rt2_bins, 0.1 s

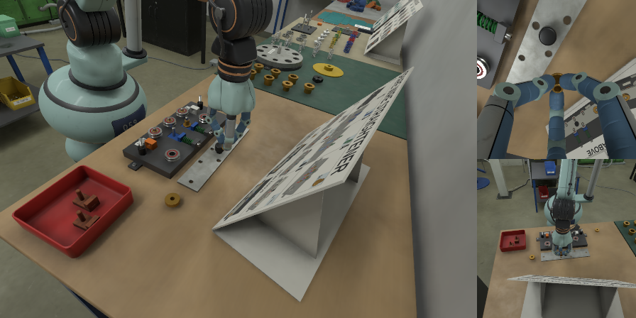R 473 -115 83, 0 0 -100, 100 1 0, 8, tips 0 -11 147, 11 6 147, -11 7 148. Base. Camera 650 -495 423, -26 68 -68, 88 45 12

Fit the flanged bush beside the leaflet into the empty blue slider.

0 111 129 129 128 128 128 255 128 128 128 128 128 128 128 128 128 128 128 128
